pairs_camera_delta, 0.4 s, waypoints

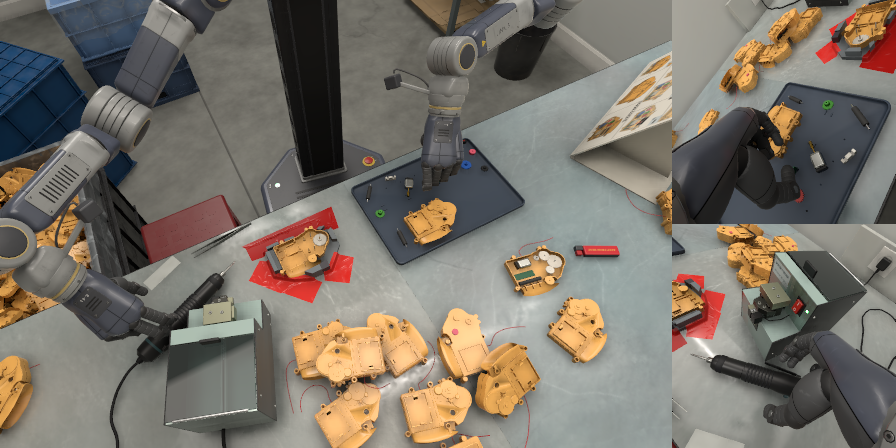R -309 140 696, 17 24 96, 73 62 -28, 60, tips 15 10 124, 23 84 125, 6 85 125, -10 40 66, -21 39 60. L 185 -96 850, 1 52 85, 9 -85 52, 16, tips 17 -25 107, 18 -69 108, 6 -44 75, -10 -41 66, -21 -39 59. Base. Camera 738, -4 -51 -86

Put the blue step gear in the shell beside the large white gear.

R: position x=+0 y=+0 z=+0 grip=+1 thumb thumb_x=+0 thumb_y=+0 thumb_z=+0 index index_x=+0 index_y=+1 index_z=+0 middle middle_x=+0 middle_y=+0 middle_z=+0 ring ring_x=+0 ring_y=+0 ring_z=+0 little little_x=+0 little_y=+0 little_z=+0 | L: position x=+107 y=-46 z=+42 rotation rx=+0.1 ry=+0.5 rz=-1.9 thumb thumb_x=+0 thumb_y=+0 thumb_z=+0 index index_x=+0 index_y=+0 index_z=+0 middle middle_x=+0 middle_y=+0 middle_z=-1 little little_x=+0 little_y=+0 little_z=+0
